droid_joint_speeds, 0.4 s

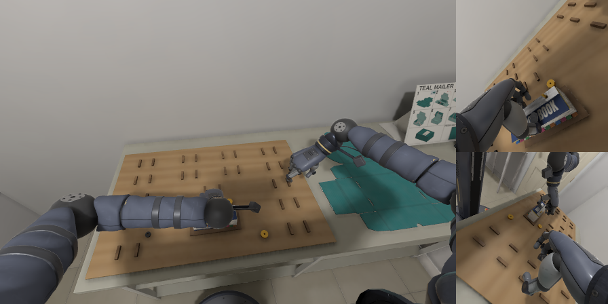R joints 52 60 -63 82 111 -77 -88, 479 -320 985, 0 0 -100, -17 99 0, 37, tips 15 11 113, 15 83 114, 6 43 74, -10 40 66, -21 39 59. L joints 57 15 -98 108 20 -95 94, 424 -7 928, -3 11 -99, -100 -1 3, 17, tips 17 -24 106, 17 -70 108, 6 -43 74, -10 -40 65, -21 -39 59. Torso joints 840. Base. Camera 129 -11 1551, 67 -9 -73, -13 -99 0

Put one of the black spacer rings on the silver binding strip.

[0.00, 0.00, 0.00, 0.00, 0.00, 0.00, 0.00, 0.61, 0.000, 0.000, 0.000, 0.000, 0.000, 0.000, 0.000, 0.000, 0.000, 0.000, 0.000, 0.000, 0.000, 0.000, 0.000, 0.04, 0.01, 0.05, 0.07, 0.05, -0.06, -0.02, 0.82, 0.000, 0.000, 0.000, 0.000, 0.000, 0.000, 0.000, 0.000, 0.000, 0.000, 0.000, 0.000, 0.000, 0.000, 0.000, 0.000, 0.000, 0.000, 0.000]
